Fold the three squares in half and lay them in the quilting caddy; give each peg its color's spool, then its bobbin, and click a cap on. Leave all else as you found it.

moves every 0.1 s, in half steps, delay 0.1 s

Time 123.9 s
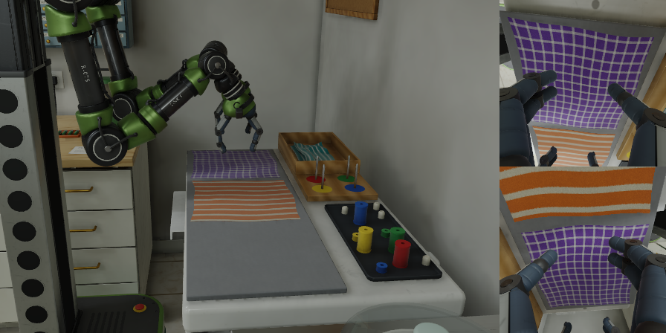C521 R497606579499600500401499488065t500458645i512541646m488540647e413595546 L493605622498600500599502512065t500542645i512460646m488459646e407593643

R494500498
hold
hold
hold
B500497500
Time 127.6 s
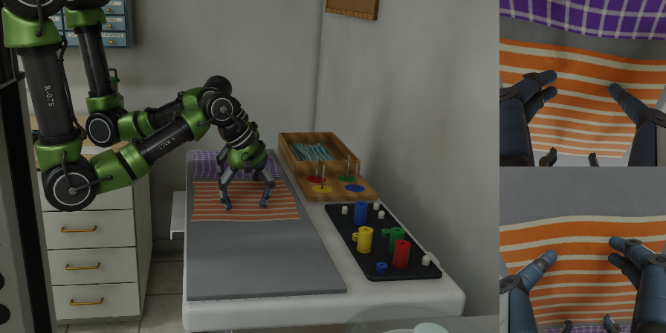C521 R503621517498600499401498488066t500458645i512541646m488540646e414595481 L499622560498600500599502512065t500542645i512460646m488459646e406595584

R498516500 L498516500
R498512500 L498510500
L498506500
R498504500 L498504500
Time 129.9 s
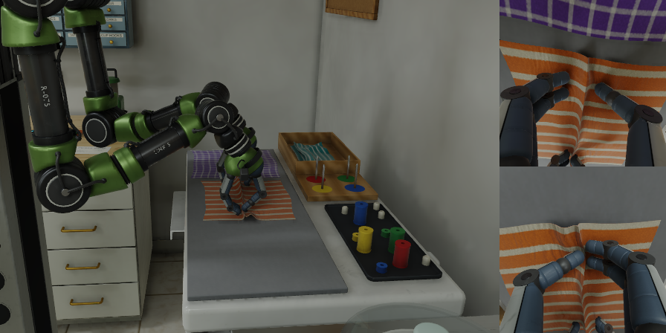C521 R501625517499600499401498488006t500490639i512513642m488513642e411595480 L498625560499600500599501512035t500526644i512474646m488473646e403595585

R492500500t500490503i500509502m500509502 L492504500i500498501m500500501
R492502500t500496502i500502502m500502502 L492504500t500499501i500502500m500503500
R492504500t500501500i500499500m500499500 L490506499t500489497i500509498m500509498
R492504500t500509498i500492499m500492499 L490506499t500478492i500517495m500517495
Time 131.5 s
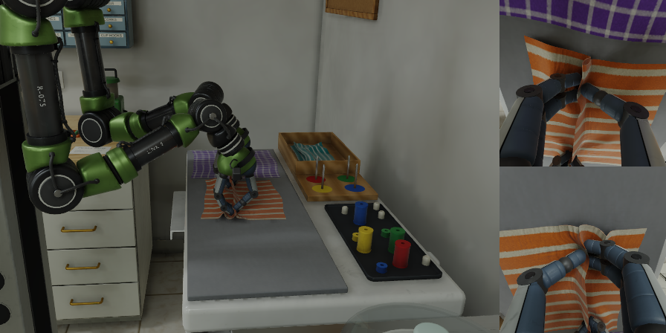C521 R497624517497600500401497488000t500495639i512509644m488510644e408596478 L493625559497600500599503512000t500506640i512490644m488491644e400595586

R490502499t500520488i500480490m500480490 L492500500
R490502499 L490500499m500520490
hold
Rt500521488
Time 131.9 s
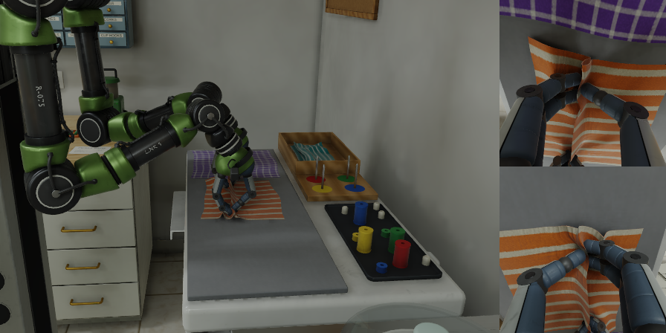C521 R496625517497600500401497488000t500495640i512508644m488509644e406596478 L492625559497600500599503512000t500506640i512490644m488491644e399595586

Rm500480490 Li500522489
hold
Rm500479489
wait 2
R496500500 L498498500t500478487
R496498500i500480490 L498494500
L498492500
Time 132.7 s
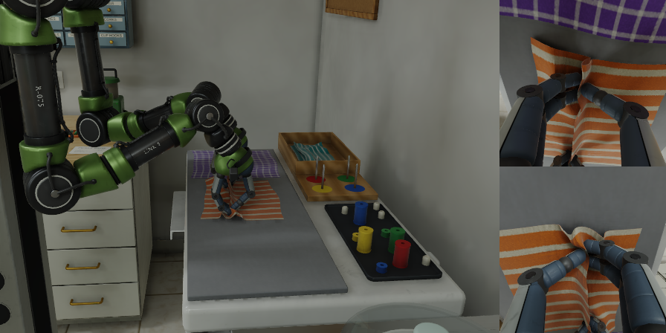C521 R495624517497600499401497488000t500495640i512509644m488509644e406596478 L492625559497600500599503512000t500506640i512490645m488491644e399595586

R498496500t500519489i500481491m500481490 L498492500t500480489i500520490m500518491
Rt500514493i500485494m500485493 Lt500484492i500517492m500515493
Rt500512495i500488495m500487495 Lt500486493i500515493m500513494
Rt500507498i500492497m500492497 Lt500492497i500510496m500509497
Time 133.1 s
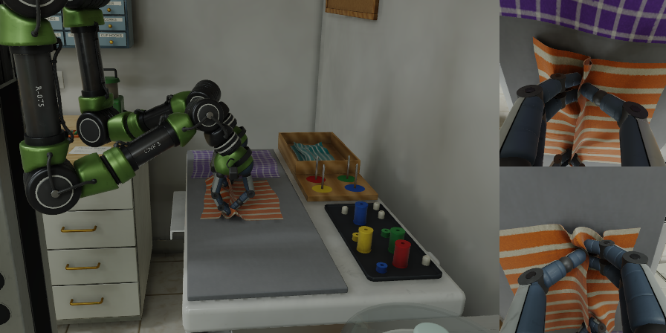C521 R495624517497600499401497488000t500495641i512509645m488509645e406596478 L491624559497600500599503512000t500506641i512490645m488491645e399595586

R498498500t500496502i500500499m500500499 Lt500503502i500501500m500501500
Rt500489504i500506501m500506501 Lt500510505i500495502m500494502
Rt500487505i500507502m500507502 Lt500512505i500493502m500493502
Lt500510504
Ri500503501m500503501 Lt500504501i500497500
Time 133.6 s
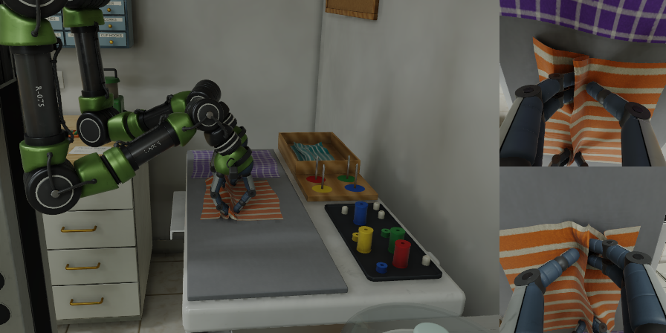C521 R495624517497600499401497488012t500485645i512515646m488514646e406596478 L491624559497600500599503512012t500515645i512486646m488486646e399595586

Rt500499500 Li500499500m500499500
Rt500498500i500502500m500503500 Lt500502500i500498500m500498500
L498498500t500502500
R498498500
Rm500501500
Rt500498500i500502500m500502500 L498498500t500502500i500498500m500498500
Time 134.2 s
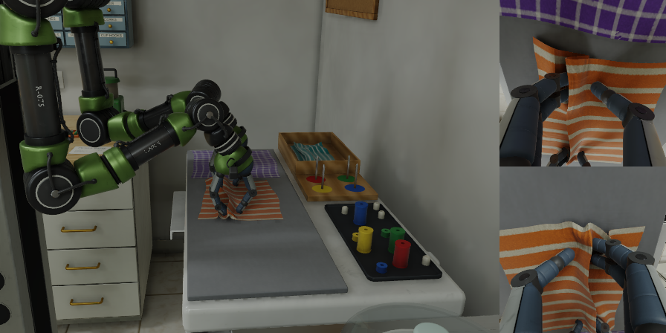C521 R495624517497600499401497488020t500481646i512518647m488518647e406596478 L491624559497600500599503512020t500519646i512482647m488482647e399595586

R498496500m500502500 L498494500i500498500m500498500
R498492500t500497500i500504500m500504500 L498492500t500503500i500496500m500496500
R498484500500500502500t500497500 L500484500500500502500t500503500
R500476500500500504500t500497500i500504500m500504500 L500476500t500503500i500497500m500497500
R500466500500500506500t500497500m500503500 L500468500498500504500t500503500i500497500m500497500
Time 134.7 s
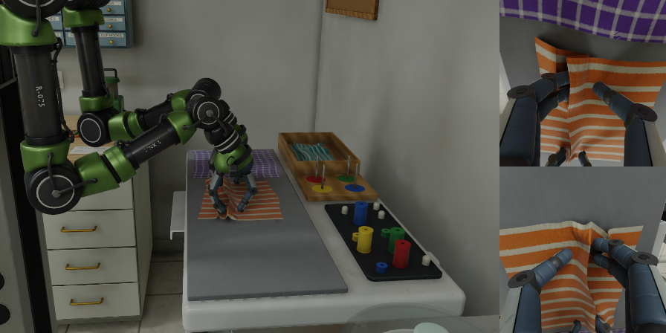C521 R495622517497600499401496488027t500478646i512521647m488521647e407596478 L491622559497600500599503512026t500522646i512479647m488479647e400595586

R500462500500500506500t500497500i500503500m500503500 L498462500498500506500t500503500i500497500m500497500
R496462500500500506500 L496462500498500508500i500497500
R492466500500498506500 L492466500
R488474497500498506500m500501500 L488474499500500506500
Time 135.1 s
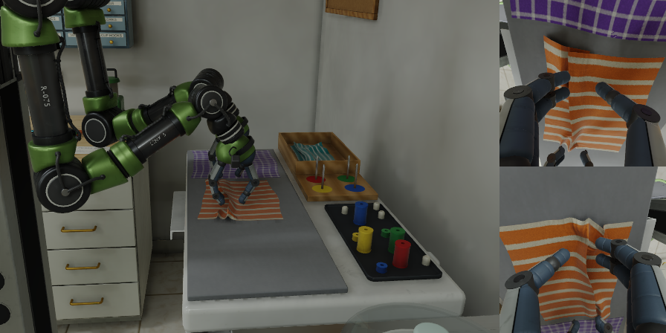C521 R495617517493600499401493488033t500474646i512524647m488524647e411595480 L491616559493600498599507512033t500525646i512476647m488476647e403595585

R484482497 L484482499
hold
L492496500
hold
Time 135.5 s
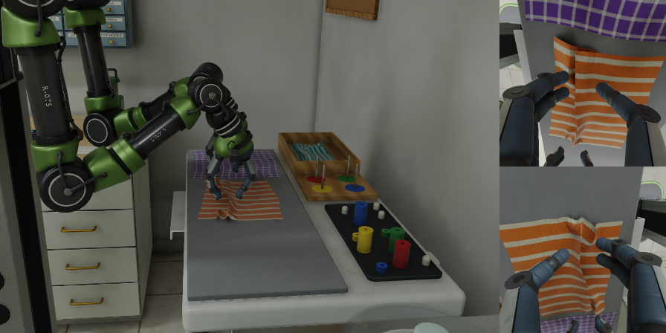C521 R493614516491600499401491487034t500474646i512525647m488525647e412595480 L490613559491600498599509512033t500526646i512475647m488476647e404595584

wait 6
R490500499498502500500 L492500500
R482500499 L484500499
R466500498 L470500498
R454500496 L460502496
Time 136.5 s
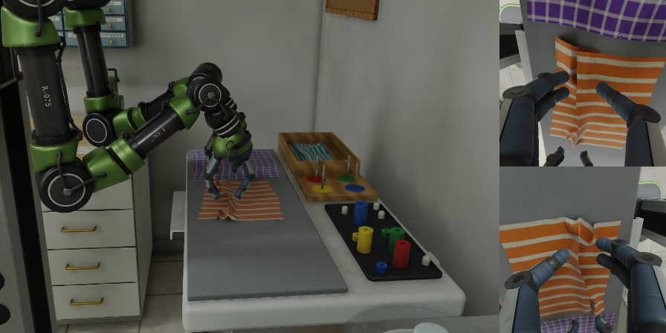C521 R492614516491600499401491488034t500474646i512525647m488525647e410596480 L488614559491600498599509512033t500526646i512475647m488476647e403595585

R444502495 L450504495
R438506495 L444506495
R438514495 L444514495
R442524495 L448524495502500500500
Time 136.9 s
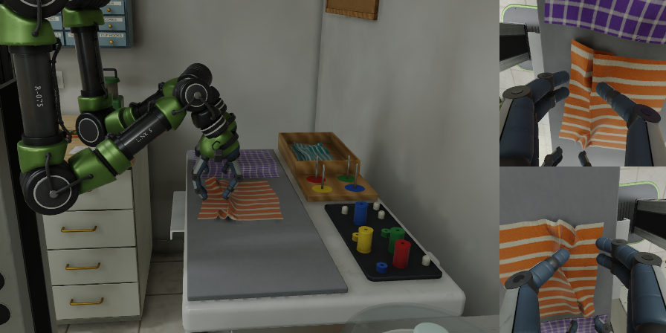C521 R483615515491600498401491488034t500474646i512525647m488525647e402595475 L480614558491600499599509512033t500526646i512475647m488476647e395596588

R454528496 L458530496
R466530496 L470532496
R480530499 L482530499
R488528499 L490528499
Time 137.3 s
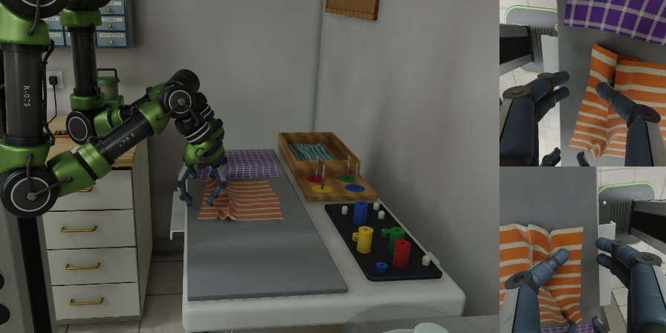C521 R476619515491600498401491488034t500474646i512525647m488525647e396595471 L474619558491600499599509512033t500526646i512475647m488476647e390595590

R496524500 L496524500
R498518500 L498518500
R498512500 L498512500
R498508500 L498508500
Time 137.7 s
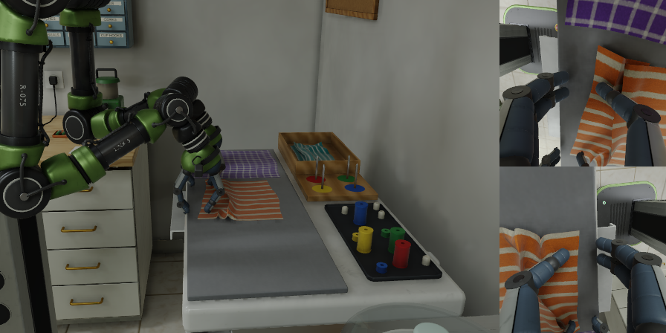C521 R475623515491600498401491488034t500474646i512525647m488525647e394594470 L473623558491600499599509512033t500526646i512475647m488476647e388595591

R494504500 L492504500
R490504499 L486504499t500501500
R484504497500500500500 L478504497
R480504497 L472504496
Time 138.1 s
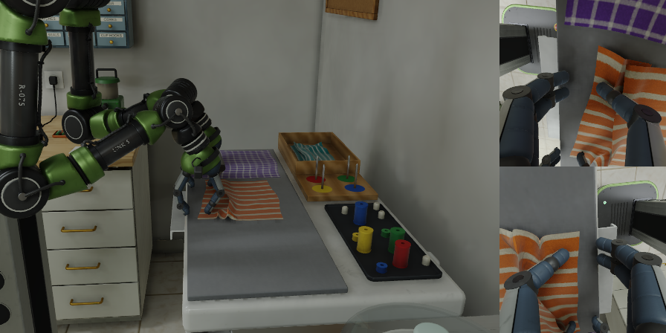C521 R475623515491600498401491488034t500473646i512525647m488525647e393594469 L473624558492600499599508512034t500527646i512475647m488476647e387595592

R476504497 L468504496
R474504497t500503499 L464504496
R472504495t500504499 L464504496t500496499
R474504495 L464504496t500495499
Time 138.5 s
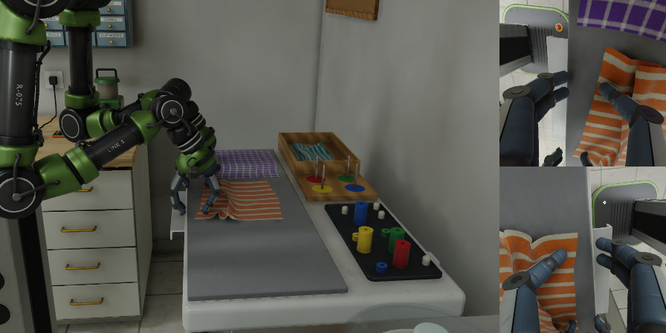C521 R472623514492600499401492488036t500471646i512525647m488525647e390593466 L468624557492600499599508512037t500529646i512475647m488476647e383595595

R476504495t500504500 L466504496t500494499
R476504497t500504500 L466504496
R478504497t500505500 L470504494
R480502497t500505499 L474502497t500496500
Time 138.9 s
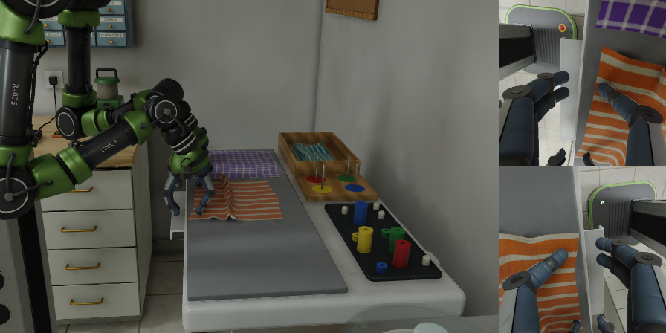C521 R469624514492600499401492488036t500472646i512525647m488525647e389592465 L464624556492600500599508512034t500527645i512475647m488476647e381594596

R486500497 L482500497
R490496497t500504499 L488496499
R496486500 L494486500
R498476500t500500501 L498476500
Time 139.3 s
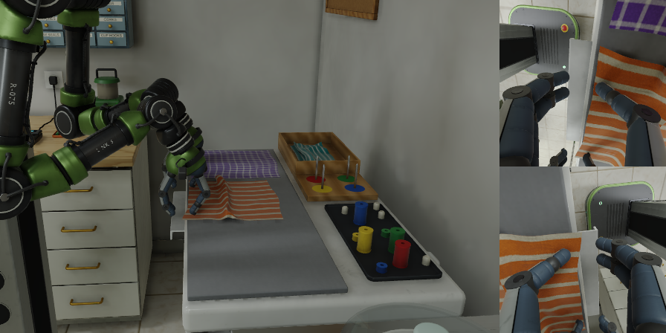C521 R467624513492600498401491488032t500476645i512525647m488525647e387592463 L461624556492600500599508512032t500524645i512475647m488476647e379594598

R504464500t500498501 L502464500t500502500
R506460500t500497501 L506460500t500503500
R506468500 L506468500
hold
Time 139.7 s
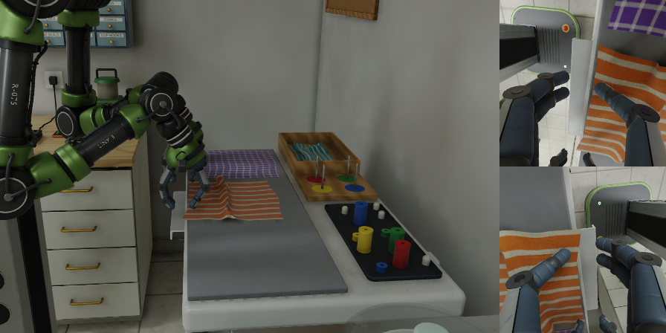C521 R467619513491600499401491488032t500475646i512525647m488525647e389593465 L461619556491600499599509512032t500525645i512475647m488476647e381594597

hold
hold
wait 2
L498500500
R500500502
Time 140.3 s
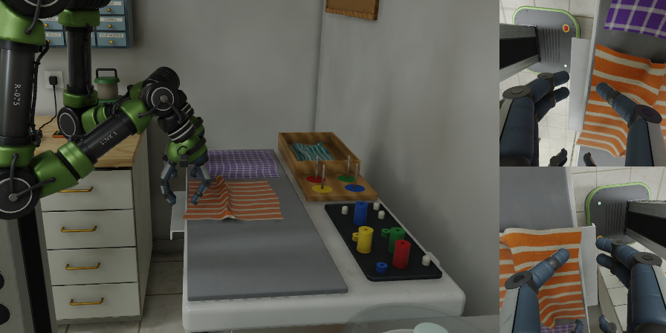C521 R467617513491600498401491488034t500474646i512525647m488525647e390593466 L462617556491600499599509512034t500526645i512475647m488476647e382594596

hold
R500500502
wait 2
R504492500t500499500i500501500m500501500 L504492500t500502500i500499500m500498500
R512486501500500502500t500497500i500503500m500503500 L512486501498500502500t500503500i500497500m500496500
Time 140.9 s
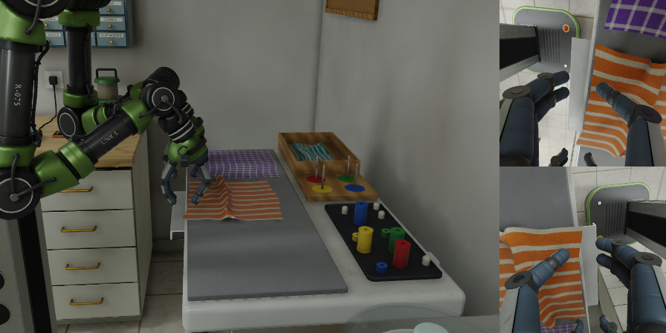C521 R468617513491600498401491488034t500474646i512525647m488525647e391593466 L462617556491600499599509512034t500526645i512475647m488476647e382594596

R526480503500500504500 L526480501498500504500t500503500
R538480504500500508500t500497500i500503500m500503500 L538480504498500508500t500503500i500496500m500496500
R550486505499500510500t500497500i500503500m500503500 L552486505499500510500t500503500
R558492505499500512500t500497500i500503500m500503500 L562492505499500512500t500504500i500496500m500497500
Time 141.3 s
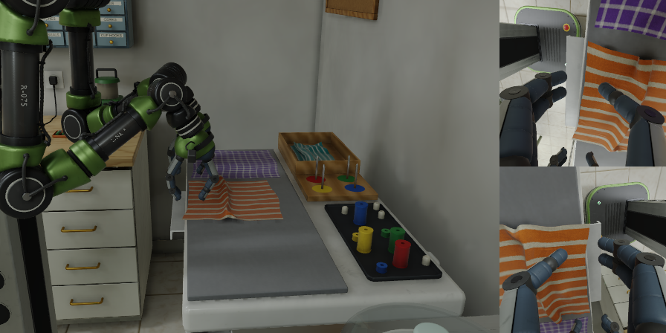C521 R473614514487599498401487488041t500471646i512528647m488528647e398595472 L467614556487599498598513512042t500530645i512471647m488471647e389595591

R564498505499500512500t500497500i500504500m500503500 L568498506499500512500m500497500
R568500506499500512500t500497500m500503500 L570500506499500512500
R566502506499500512500 L568502506497500512500
R564504507499500512500 L566504506497500510500t500501500i500499500
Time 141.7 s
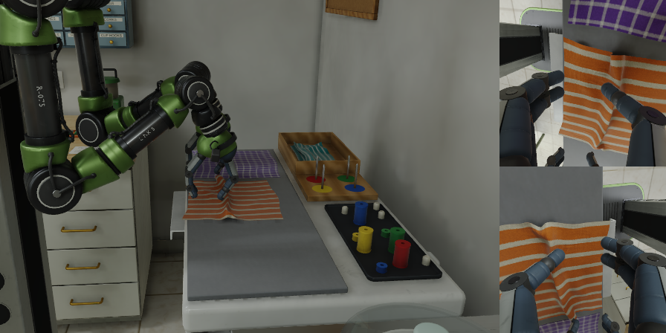C521 R483614515481598498403481488047t500468646i512531647m488531647e407596478 L478614557481598498597519512047t500533645i512468647m488468647e399595586

R558512507 L560512505498500508500
R550518507500500504500 L552518505
R538524504 L538524504500500502500
R524526501 L526524503
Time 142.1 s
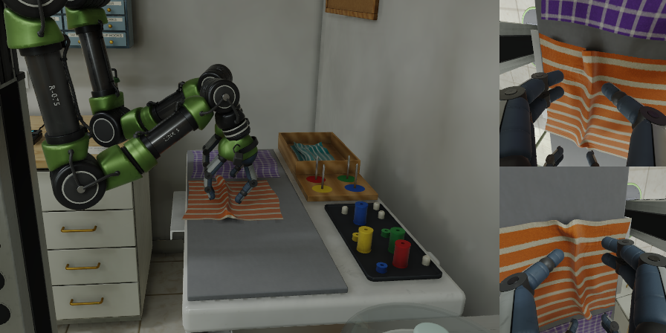C521 R493616516476597498404476488048t500467646i512532647m488532647e417595483 L488616558476597496596524512048t500533645i512468647m488468647e409594583

R512526501 L514526501
R504526500 L506524500
R500522500 L500522500
R500518500 L498518500
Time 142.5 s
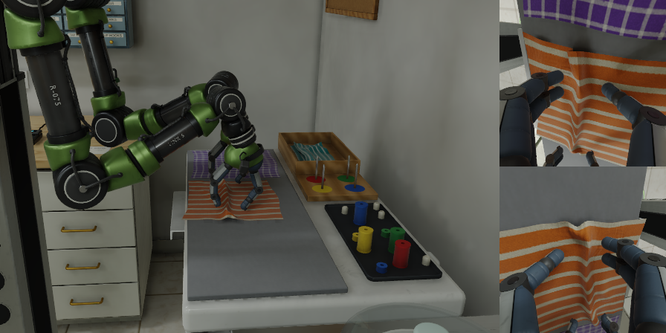C521 R495620516476597498404476488048t500467646i512532647m488532647e419595483 L490620558476597497596524512048t500533645i512468647m488468647e411594583

R500512500 L498512500
L500508500
R502504500 L504504500
R504504500t500499500 L510502501
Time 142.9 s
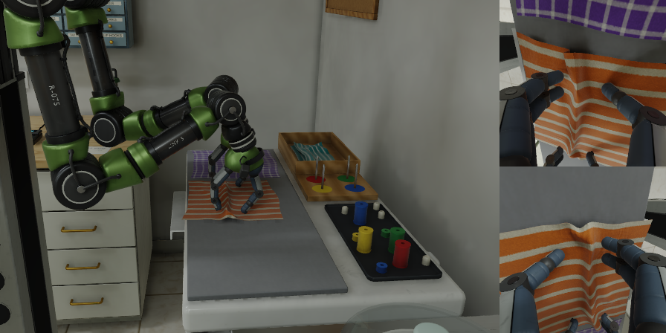C521 R495622516477597498403476488047t500468646i512532647m488532647e418595483 L491622558476597497596524512048t500533645i512468647m488468647e410594583

R508502500t500498500 L518502503
R512502503 L524500503
R514502503 L526500503t500503501
R512502503t500495501 L522500501
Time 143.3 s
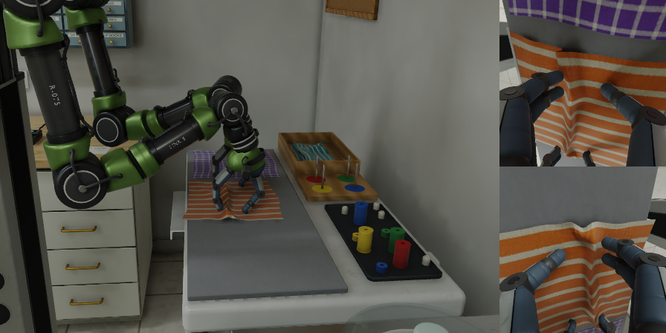C521 R497622517477597498404476488045t500470645i512532647m488532647e419595483 L493623559476597497596524512047t500532645i512468647m488468647e412594583

R506502500500500494500 L512502501500500494500
R500504500501500488500t500493501 L504504500501500486500t500503501
R496506500501500482500 L498506500503500480500
R494508500501500480500t500492501 L494506500503500478500t500504501
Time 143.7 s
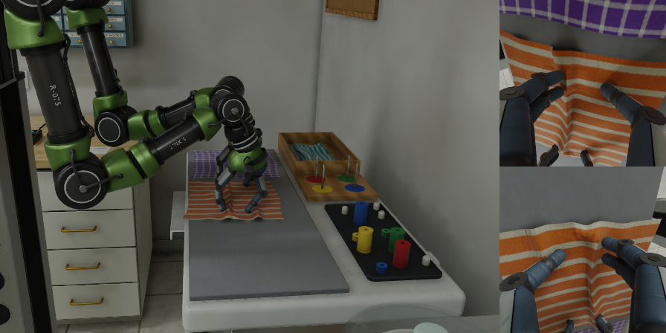C521 R498623517480598498403480488046t500469645i512532647m488532647e419595483 L496623559480598497597520512047t500532646i512468647m488468647e413594582

R494510500503500478500 L494508500503500478500t500504500
R496510500503500478500t500492501 L494510500503500478500t500504500
R496510500503500480500 L496510500503500482500
R498510500501500484500 L496508500501500486500
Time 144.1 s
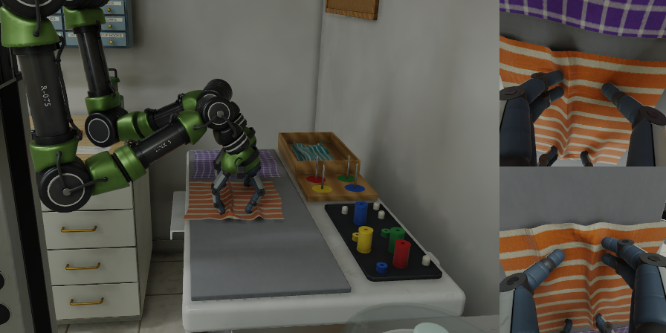C521 R498624517493600500401493488047t500468645i512532647m488532647e412595480 L496624559493600499599507512048t500534645i512468647m488468647e406595584

Rt500492501 L498506500500500492500
hold
L500504500500500498500
hold
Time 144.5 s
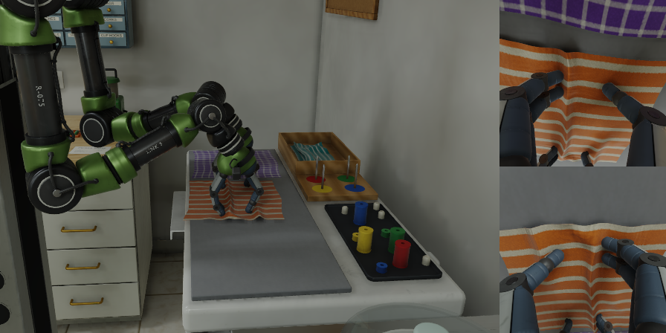C521 R497624517499600500401499488048t500467645i512532647m488532647e408596478 L495624559498600499599502512049t500534645i512468647m488468647e402595585

hold
Ri500501499 Lm500499499
Rt500501500i500497499m500497499 Lt500497499i500503499m500503499
Rt500509498i500492498m500492498 Lt500488497i500510498m500510498
Rt500520494i500484496m500484496 Lt500477493i500518496m500518496
Rt500531488i500476493m500477493 Lt500467487i500528492m500526492
Rt500532486i500475492m500476492 L498502500500500500500t500471487i500528491m500525491
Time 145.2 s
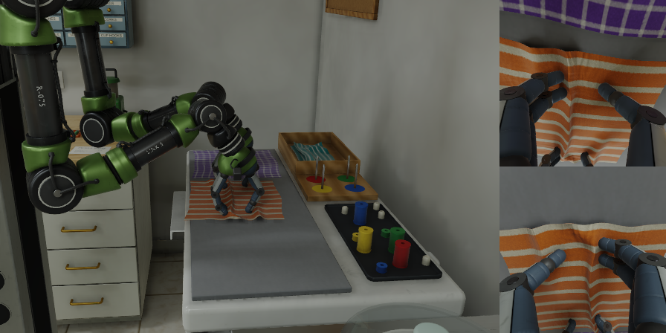C521 R498624517499600500401499488035t500473644i512525645m488525645e408596478 L495625559498600499599502512033t500524643i512472646m488476645e402595585

Rt500489505i500508503m500508503 Lt500484494i500517495m500516495
Rt500480510i500514506m500513506 Lt500495500i500507499m500507499
Rt500477510i500516506m500516506 Lt500505505i500498502m500498502
R498500500500500502500t500493504i500506503m500505503 L498498500500500502500t500514508i500491504m500490504
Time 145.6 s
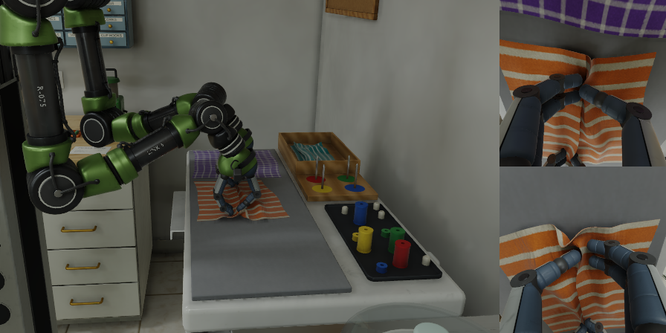C521 R498625517498600500401498488017t500483642i512517644m488517644e408596478 L495625559498600499599502512000t500505636i512491642m488492641e402595585

Rt500500501i500499501m500499501 Lt500518508i500487505m500487505
Rt500512496i500490497m500490497 Lt500512506i500491504m500491504
Rt500523490i500480493m500480493 Lt500506503
Rt500526487i500477491m500476491 L500502502t500505502
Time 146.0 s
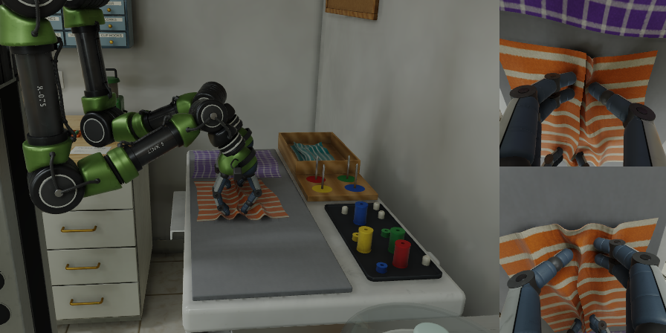C521 R498624517497600500401497488024t500481644i512521646m488522646e408595479 L495625559497600499599503512017t500517644i512483646m488482646e402595585

Rt500516493i500485495m500485495 Li500498501
Rt500506499i500493499m500493499 Lt500504502i500499501
Rt500503501i500496500m500496500 Lt500496499i500505499m500505499
Rt500501501i500497500m500497500 Lt500489496i500510497m500510497
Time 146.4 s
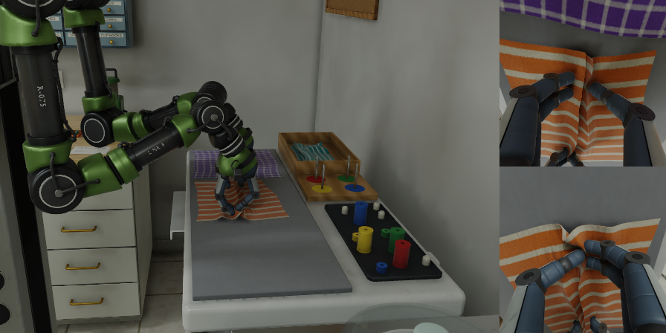C521 R498625517497600500401497488000t500494640i512509643m488509643e408596479 L496624559497600499599503512019t500517644i512482646m488481646e403595585

Rt500499501i500499500m500499500 Lt500483493i500515495m500514495
Rt500498502i500500501m500500501 L498502500t500488495i500512496m500510496
Rt500498502 Lt500489495i500511496m500510496
Rt500496503i500502502m500503502 Lt500493497i500509497m500508497
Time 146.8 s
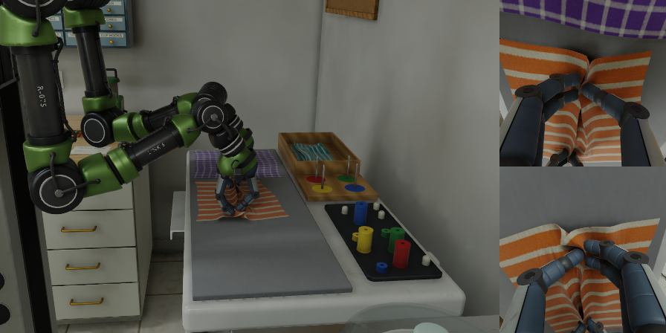C521 R498625517497600500401497488000t500492642i512509644m488509644e408596479 L496625559497600499599503512001t500507641i512489644m488489644e402595585

Lt500486493i500514494m500514495
Rt500503499i500498500m500497500 Lt500484492i500516493m500515494
Rt500512495i500491497m500491497 Lt500479488i500520490m500520491
Rt500518491i500486494m500485494 Lt500478487i500521490m500521490
Rt500515492m500487494 Li500521489
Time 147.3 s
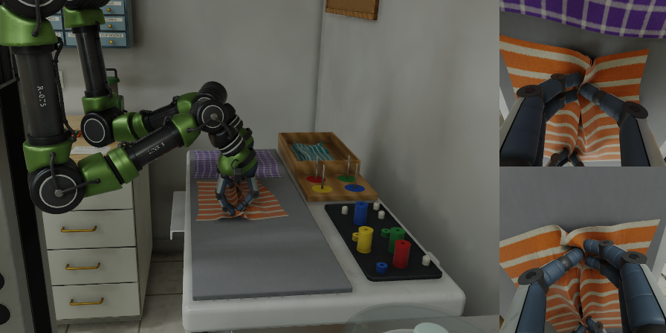C521 R498625517497600500401497488000t500492643i512508645m488509645e408596479 L495625559497600499599503512000t500505640i512491644m488490644e403595585

Rt500514493i500488495m500489495 Li500522489m500522489
Rt500522487i500481491m500482491
Rt500526483i500478489m500478489
Rt500526482i500477488m500478488
hold
Rt500527482
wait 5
R498498500500498502500
R498496500
R498494500
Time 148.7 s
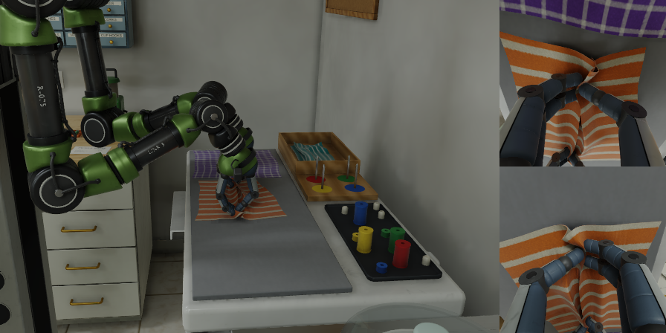C521 R498625517497600500401497488000t500493643i512508645m488507644e409596479 L496624559497600499599503512000t500504640i512491645m488490645e403595585

R500492500t500526483m500479489
Rt500519489i500483492m500485493
R504494500t500503498i500497498m500499499
R506496500t500492502i500506501m500508502
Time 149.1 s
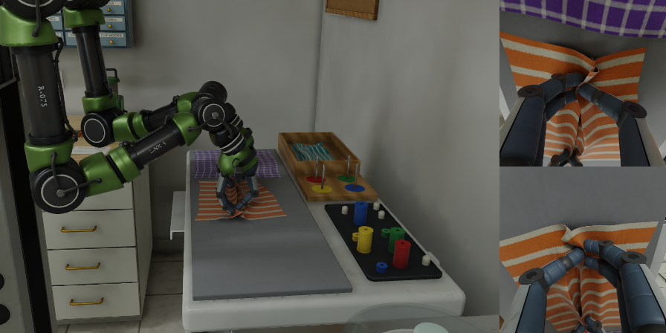C521 R498624517496600500401496487000t500493643i512508645m488507644e409596479 L496624559497600499599503512000t500504640i512491645m488490645e403595585

R508494500t500490503i500508502m500510502
R508490500t500485503i500512502m500513502
R510488501t500492502i500507501m500507501
R510488503500500506500t500494500i500506500m500506500
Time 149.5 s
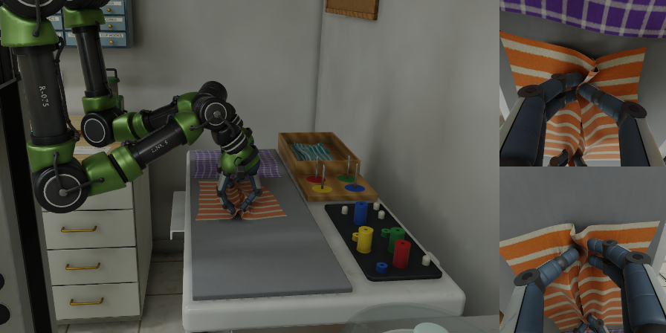C521 R499623517496600500401496487015t500484645i512515646m488515646e410596480 L496624559497600499599503512000t500504640i512491645m488490645e403595585

R512490503497500512500t500497500i500503500
R512492501497500520500t500498500m500502500
R514496501497500524500
R510502501497500522500
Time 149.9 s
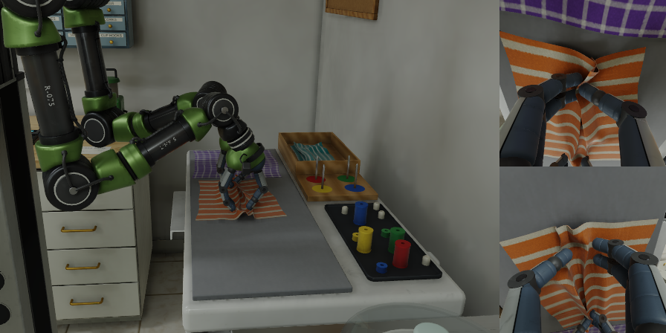C521 R501621517491600499401491488026t500478645i512520646m488521646e415595482 L496624559497600499599503512000t500504640i512491645m488490645e403595585

R506508500499500518500
R502510500
R500512500
R498510500
